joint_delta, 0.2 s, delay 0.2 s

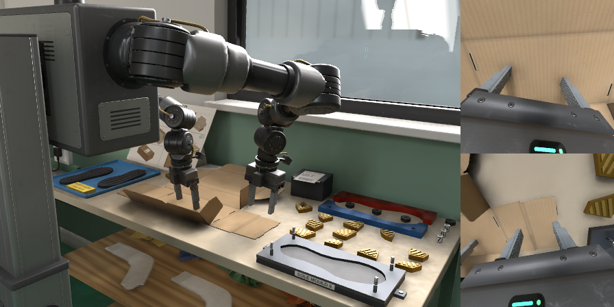R joints 78 23 -106 87 -63 -7 149, 525 -157 863, 1 12 -99, 6 -99 -12, 61. L joints 74 16 -112 92 -60 -23 151, 487 120 816, 14 -3 -99, -22 -98 0, 99. Torso joints 829. Base. Camera -444 -859 1346, 73 63 -26, 65 -76 1

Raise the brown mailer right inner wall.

R484502472476519496478500 L493497496489509499488501 B500500500
